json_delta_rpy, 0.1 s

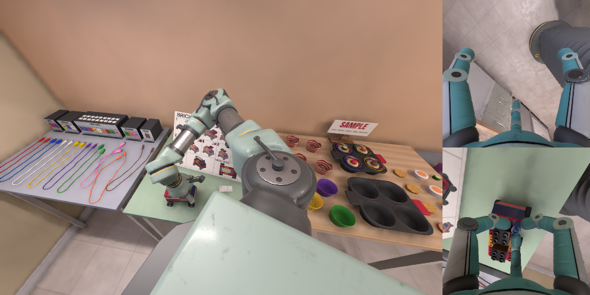R 332 -276 87, -4 -23 -97, -12 97 -22, 20, tips 0 -19 132, 15 8 132, -16 8 132. L 269 409 379, 0 0 -100, 25 -97 0, 142, tips 0 82 147, 71 -41 147, -71 -41 147. Base. Head -62 45. Camera 63 -71 676, 33 -62 -71, -88 -47 0

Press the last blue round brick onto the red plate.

{"right": {"grip": 0.17}}
